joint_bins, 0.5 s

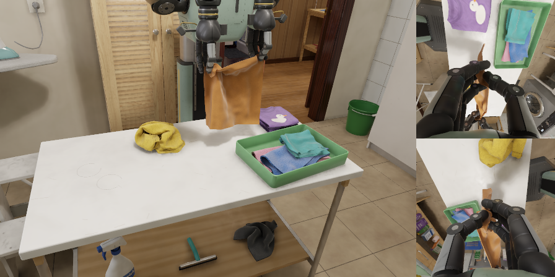R joints 136 41 -122 121 -72 23 -6, 478 -213 1079, 10 0 -99, -98 16 -10, 0, tips 0 -3 142, 23 2 144, 0 13 148, -23 2 144. L joints 136 5 -116 103 -59 34 9, 483 -26 1104, 10 -1 -99, 99 2 10, 0, tips 0 3 143, 23 -1 144, 0 -13 149, -23 -1 144. Torso joints 733. Base. Camera 1327 -592 1374, -78 36 -51, 40 92 3

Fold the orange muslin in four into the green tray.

124 131 126 127 127 123 138 0 128 128 128 128 128 128 128 128 128 128 128 128 127 129 127 129 128 127 127 0 128 128 128 128 128 128 128 128 128 128 128 128 128 128 128 128
